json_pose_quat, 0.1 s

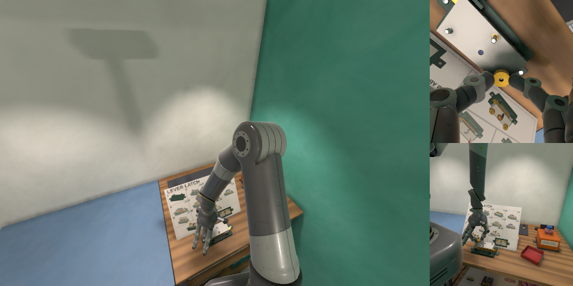R 419 117 77, 0 0 -100, -84 54 0, 19, tips 0 -22 176, 30 108 170, 0 20 178, -30 106 171. Base. Camera 27 143 905, 82 -13 -56, -15 -99 0
{"arm": {"position": [0.419, 0.117, 0.077], "rotation": [0.001, -0.480, 0.877, -0.001], "gripper": 0.019, "thumb": [0.000, -0.022, 0.176], "index": [0.030, 0.108, 0.170], "middle": [0.000, 0.020, 0.178], "ring": [-0.030, 0.106, 0.171]}, "base": [0.000, 0.000, 0.000]}

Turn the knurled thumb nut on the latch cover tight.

{"arm": {"position": [0.420, 0.117, 0.077], "rotation": [0.001, -0.266, 0.964, -0.001], "gripper": 0.004, "thumb": [0.000, -0.019, 0.175], "index": [0.030, 0.110, 0.168], "middle": [0.000, 0.015, 0.176], "ring": [-0.030, 0.109, 0.169]}}
